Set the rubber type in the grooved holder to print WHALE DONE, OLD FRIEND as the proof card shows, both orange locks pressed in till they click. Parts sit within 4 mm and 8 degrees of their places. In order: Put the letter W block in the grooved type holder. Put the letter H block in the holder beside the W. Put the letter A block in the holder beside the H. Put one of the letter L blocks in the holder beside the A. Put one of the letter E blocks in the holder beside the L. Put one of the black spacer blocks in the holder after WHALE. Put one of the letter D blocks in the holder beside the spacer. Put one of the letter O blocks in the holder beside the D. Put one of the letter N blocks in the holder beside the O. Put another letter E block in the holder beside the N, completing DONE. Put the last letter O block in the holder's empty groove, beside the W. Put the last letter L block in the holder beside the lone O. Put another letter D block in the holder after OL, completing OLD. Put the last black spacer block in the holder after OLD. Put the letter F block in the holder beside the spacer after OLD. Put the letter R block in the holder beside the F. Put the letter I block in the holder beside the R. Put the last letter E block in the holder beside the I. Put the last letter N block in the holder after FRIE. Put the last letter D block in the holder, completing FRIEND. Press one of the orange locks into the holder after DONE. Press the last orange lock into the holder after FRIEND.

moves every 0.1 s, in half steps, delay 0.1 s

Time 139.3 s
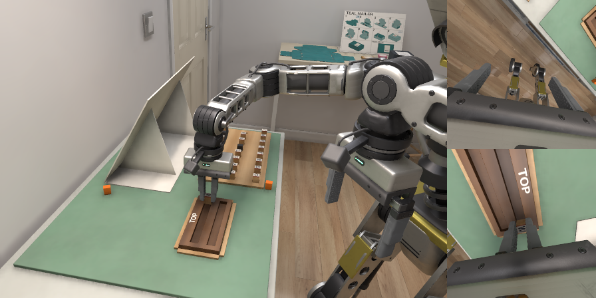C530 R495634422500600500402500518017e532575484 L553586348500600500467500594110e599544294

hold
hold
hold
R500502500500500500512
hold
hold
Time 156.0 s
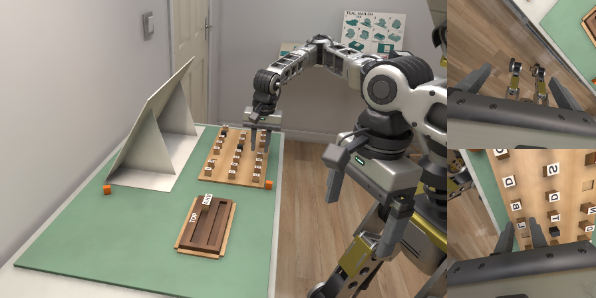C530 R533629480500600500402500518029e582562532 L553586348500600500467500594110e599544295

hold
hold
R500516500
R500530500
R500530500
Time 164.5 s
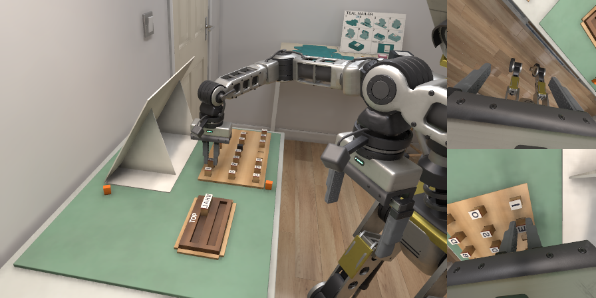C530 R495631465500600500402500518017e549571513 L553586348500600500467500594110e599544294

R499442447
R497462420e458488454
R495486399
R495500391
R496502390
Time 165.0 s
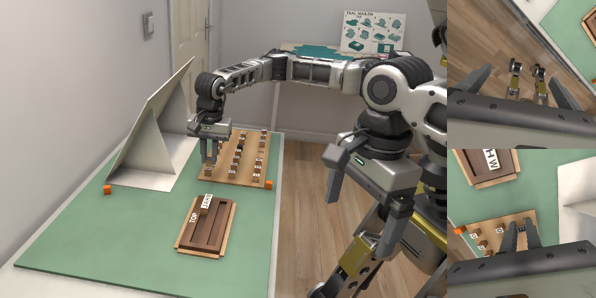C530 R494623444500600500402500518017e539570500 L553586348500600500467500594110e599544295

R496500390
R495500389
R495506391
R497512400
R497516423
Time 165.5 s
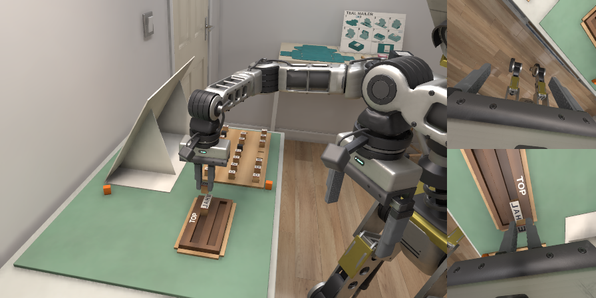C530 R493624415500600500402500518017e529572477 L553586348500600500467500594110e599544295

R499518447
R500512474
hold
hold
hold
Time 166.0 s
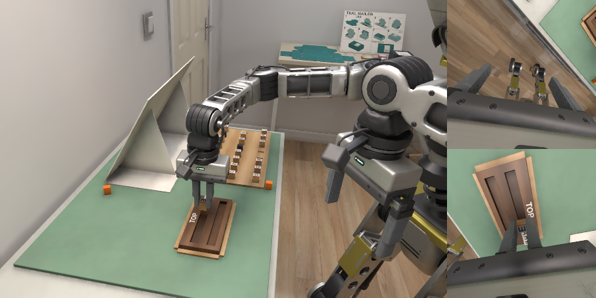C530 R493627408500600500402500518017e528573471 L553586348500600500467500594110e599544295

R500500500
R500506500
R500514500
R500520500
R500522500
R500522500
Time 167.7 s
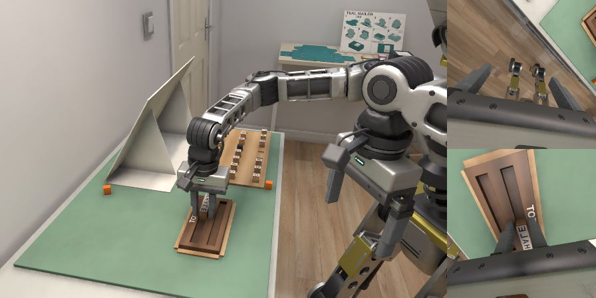C530 R493635408500600500402500518029e529577471 L553586348500600500467500594110e599544294

hold
R498488501
R500468503
R506458523
R518464560
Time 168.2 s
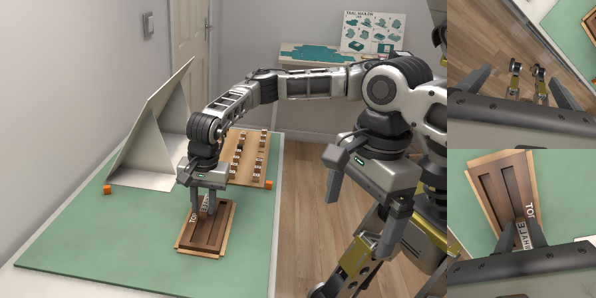C530 R493630410500600500402500518029e529574473 L553586348500600500467500594110e599544294

R526478592
R530492604
R533500607
R534500609
R532500610
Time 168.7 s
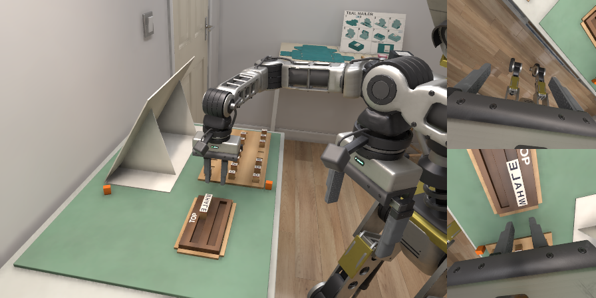C530 R501627437499600500402499518029e539572499 L553586348500600500467500594110e599544294

R532502610
R531500609
R531500609
R533500607
R534500609
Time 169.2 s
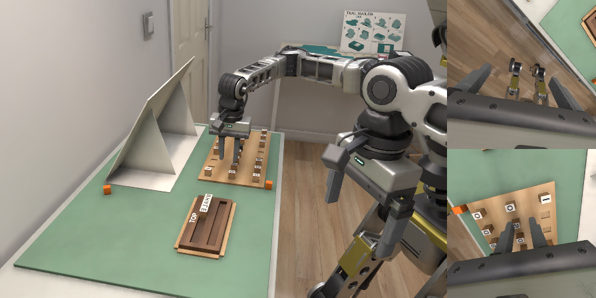C530 R510627466499600500402499518029e558569520 L553586348500600500467500594110e599544294

R531502609
R530506607
R527510591
R521516568
R511514540
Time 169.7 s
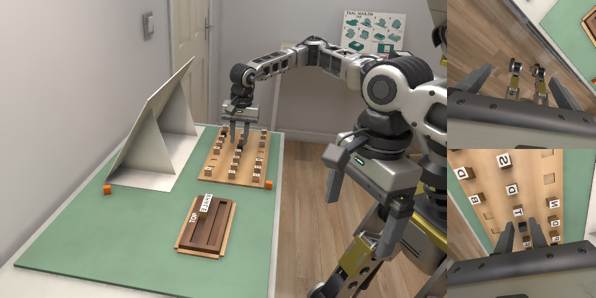C530 R517629491500600500402500518029e577563530 L553586348500600500467500594110e599544294

R504508517
hold
hold
hold
R499514498
R499528498
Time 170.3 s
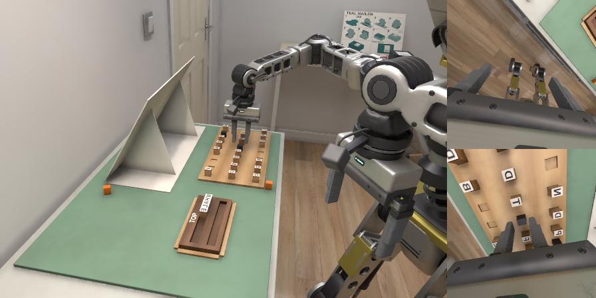C530 R518630493500600500402500518029e578563531 L553586348500600500467500594110e599544294

R500528500
R500518500
R500508500
hold
hold
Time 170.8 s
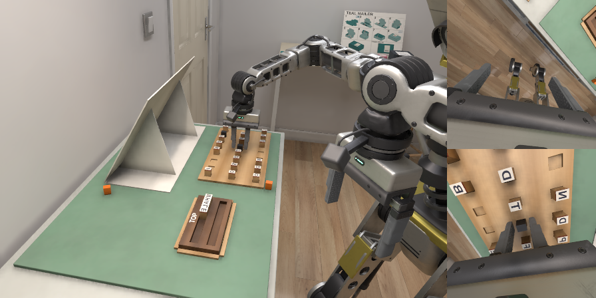C530 R518635493500600500402500518029e577563530 L553586348500600500467500594110e599544295

R500500500500500500471
hold
hold
hold
R500496500
R500480500
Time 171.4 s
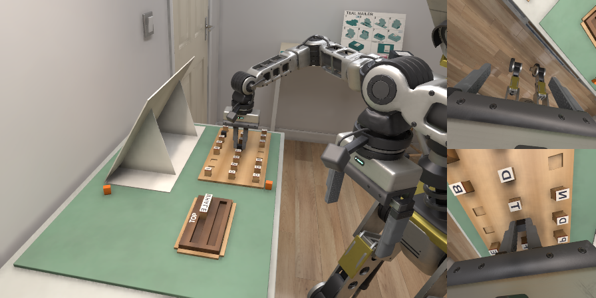C530 R518635493500600500402500518017e577563530 L553586348500600500467500594110e599544295

R499460496
R493446475
R485444450
R479464422
R473486403
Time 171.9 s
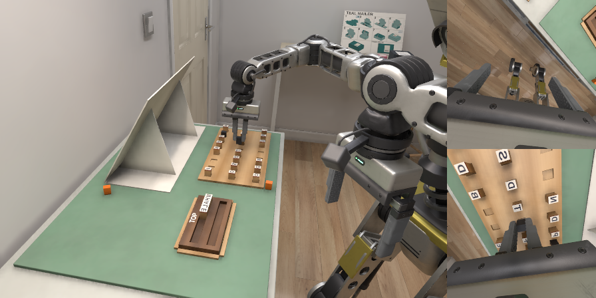C530 R516624486499600500402500518017e572565528 L553586348500600500467500594110e599544295

R469500394e415520455
R469502394e416514447
R469500394
R470500396
R470500393
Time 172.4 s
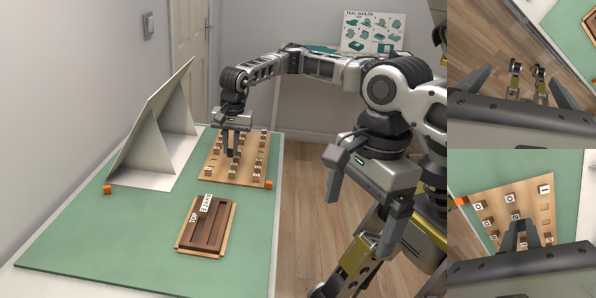C530 R507623458500600500402500518017e550569513 L553586348500600500467500594110e599544294

R470500393
R469500394
R470500396
R470500396e452500408
R470502396e458498403
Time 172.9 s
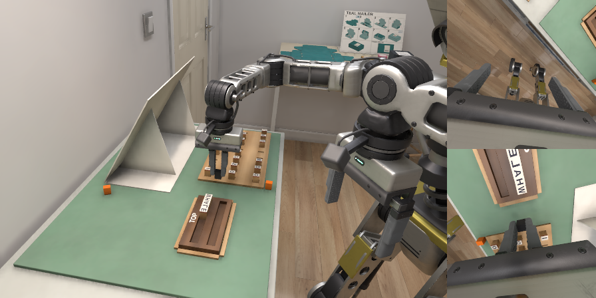C530 R499623430500600500402500518017e534572490 L553586348500600500467500594110e599544295

R471504397e467502401
R475510405e476504406
R479518427
R485520450
R493512475
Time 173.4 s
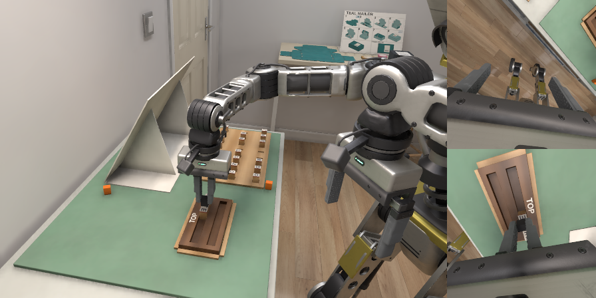C530 R493626406500600500402500518017e528573468 L553586348500600500467500594110e599544294

R497504493
hold
hold
R500508500
R500518500
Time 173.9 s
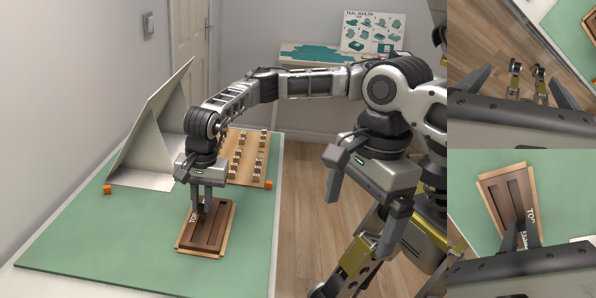C530 R492627404500600500402500518017e528573467 L553586348500600500467500594110e599544294

R500522500
R500522500
R501520502
R501518502
R500516503
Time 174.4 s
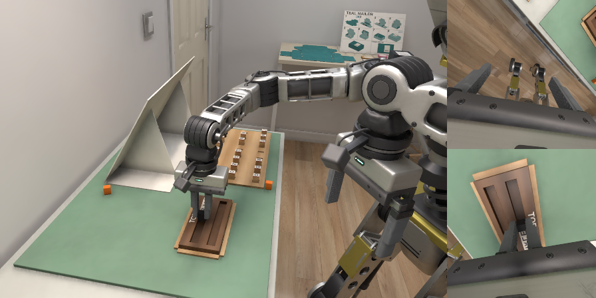C530 R492633404500600500402500518017e528576467 L553586348500600500467500594110e599544294

R500512503
R500506503
hold
hold
R500502500500500500512
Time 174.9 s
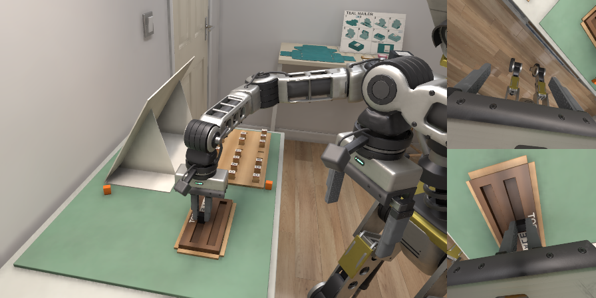C530 R492634405500600500402500518017e528576467 L553586348500600500467500594110e599544294

hold
hold
hold
R500496500
R500482500
R504466505
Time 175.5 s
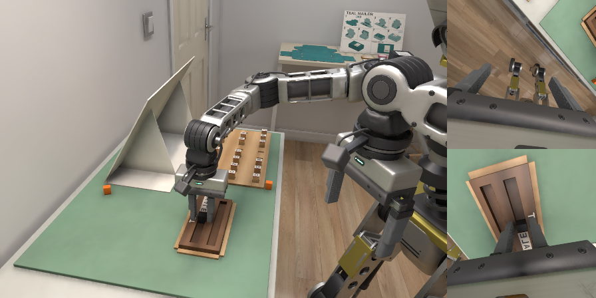C530 R492633405500600500402500518029e528576468 L553586348500600500467500594110e599544294

R520462528
R535468554
R548482572
R555494581
R558500584
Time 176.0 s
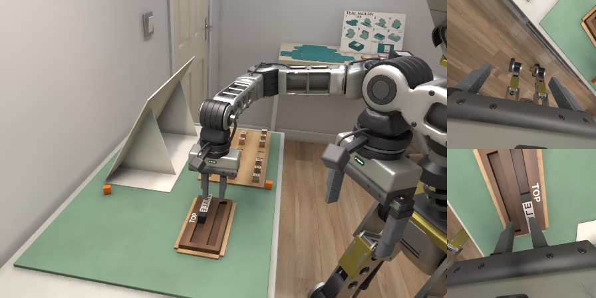C530 R502627419499600500402499518029e532573485 L553586348500600500467500594110e599544294

R558500584
R558502584
R558502584
R558500584
R558502584
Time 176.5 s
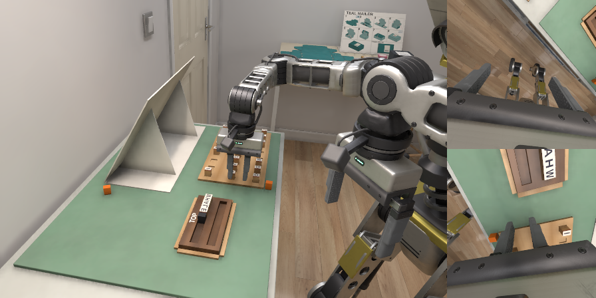C530 R517627441499600500402499518029e545572508 L553586348500600500467500594110e599544294

R555506581
R551510577
R539512558
R529514539
R515510519
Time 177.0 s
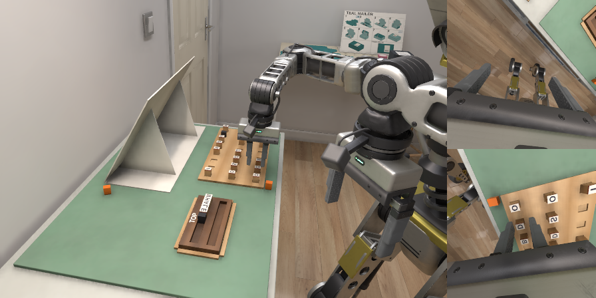C530 R529629458499600500402499518029e562568523 L553586348500600500467500594110e599544294

hold
hold
hold
R500516500
R500530500
R500530500
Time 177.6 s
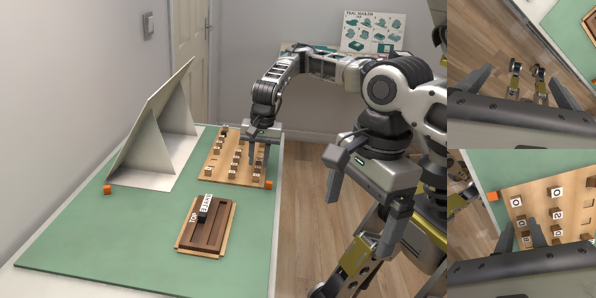C530 R530632459500600500402500518029e562569523 L553586348500600500467500594110e599544294

R500518500
R500508500
hold
hold
R500500500500500500471
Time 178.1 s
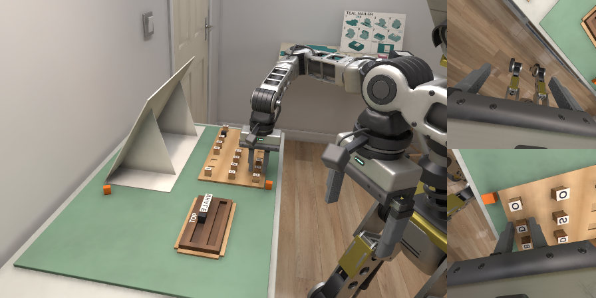C530 R530635459500600500402500518029e562569523 L553586348500600500467500594110e599544294

hold
hold
hold
R500496500
R500480500
R497460497
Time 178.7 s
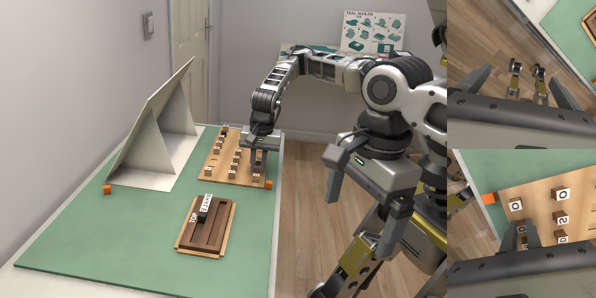C530 R530635459500600500402500518017e562569523 L553586348500600500467500594110e599544294

R485446478
R472444456
R455464431e428502445
R444486414e417508426
R440498407e419510416
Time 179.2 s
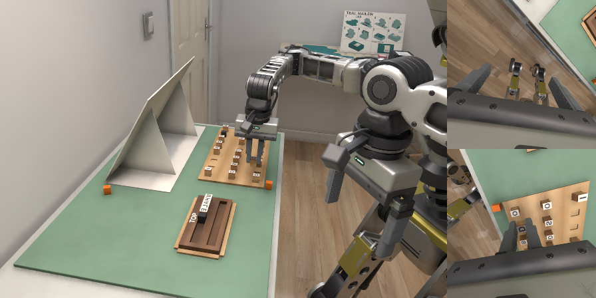C530 R522623448500600500402500518017e549570512 L553586348500600500467500594110e599544295

R440502407e431516414
R439502408e438510406
R440502407
R440500407
R439502408
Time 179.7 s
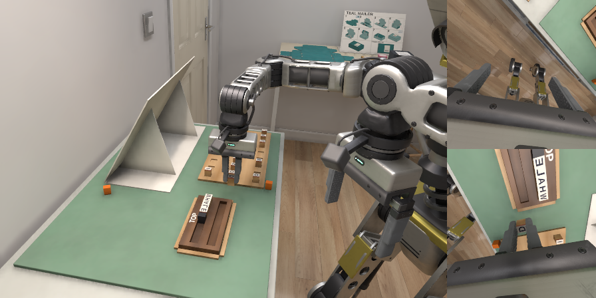C530 R506623423501600500402500518017e532572487 L553586348500600500467500594110e599544295

R440506410
R445512416
R456518435
R468520457
R484514480
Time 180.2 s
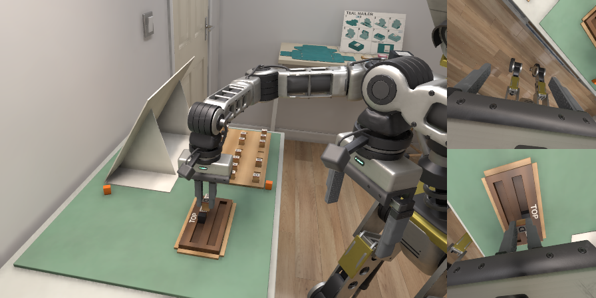C530 R493626403500600500402500518017e527573464 L553586348500600500467500594110e599544295

hold
hold
R498500501
hold
R500502500
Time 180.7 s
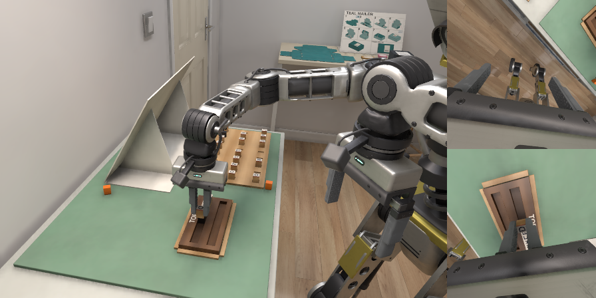C530 R491627401500600500402500518017e527573464 L553586348500600500467500594110e599544294

R500508500
R500518500
R500522500
R500522500
R500520500
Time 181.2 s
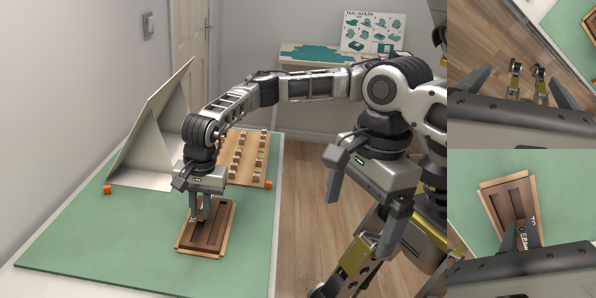C530 R491630401500600500402500518017e528575463 L553586348500600500467500594110e599544294

R501518502
R500516503
R500512503
R500508503
hold
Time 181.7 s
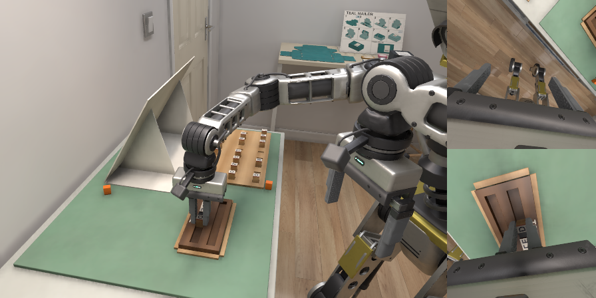C530 R491634401500600500402500518017e528577464 L553586348500600500467500594110e599544294

hold
R500502500500500500512
hold
R500500500
hold
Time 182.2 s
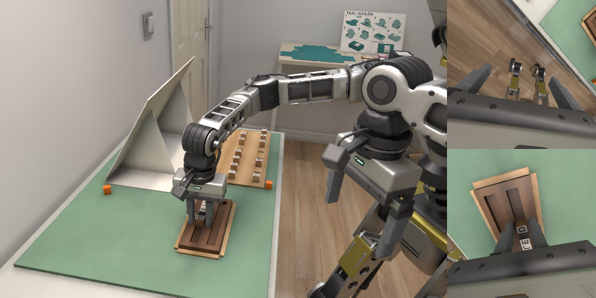C530 R491635401500600500402500518029e528577464 L553586348500600500467500594110e599544294

R500490500
R501474502
R507464518
R515464544
R525472570
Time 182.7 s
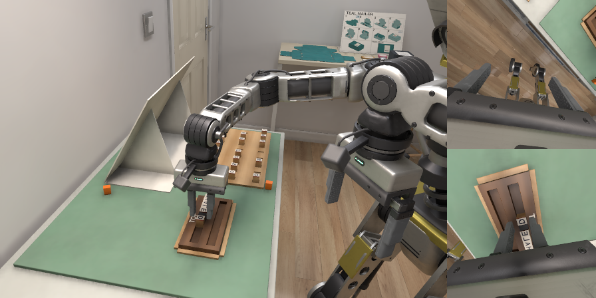C530 R493628406499600500402499518029e528574469 L553586348500600500467500594110e599544294

R532486585
R536498592
R535502595
R534502593
R534500593
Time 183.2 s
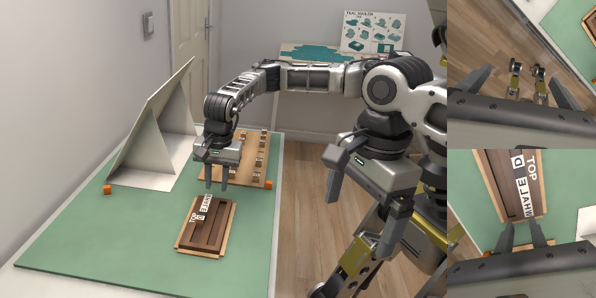C530 R502627430499600499402499518029e536573494 L553586348500600500467500594110e599544294

R536502592
R533508589
R527512576
R520514553
R511512530
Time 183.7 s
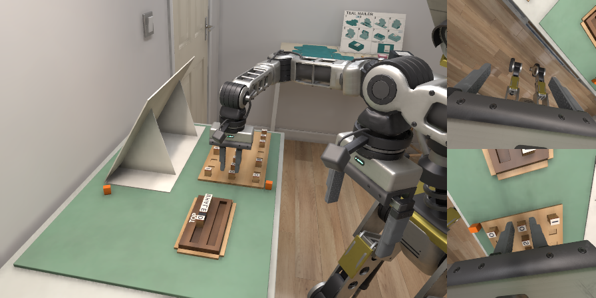C530 R510629450499600499402499518029e549572512 L553586348500600500467500594110e599544294

R504508512
R501502504502500499500
hold
hold
R500514500
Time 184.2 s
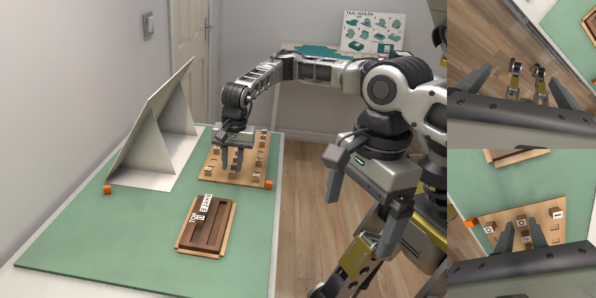C530 R510630452500600500402500518029e550572513 L553586348500600500467500594110e599544294

R500528500
R502530499
R502520499
R501510502
hold
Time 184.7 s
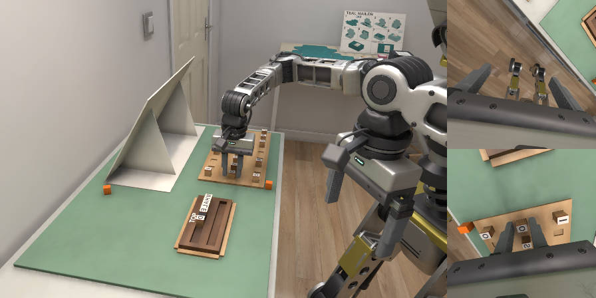C530 R511635452500600500402500518029e549573512 L553586348500600500467500594110e599544294

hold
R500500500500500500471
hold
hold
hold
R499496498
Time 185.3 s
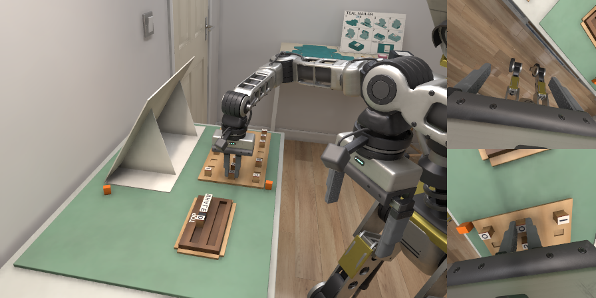C530 R511635452500600500402500518017e550573513 L553586348500600500467500594110e599544294

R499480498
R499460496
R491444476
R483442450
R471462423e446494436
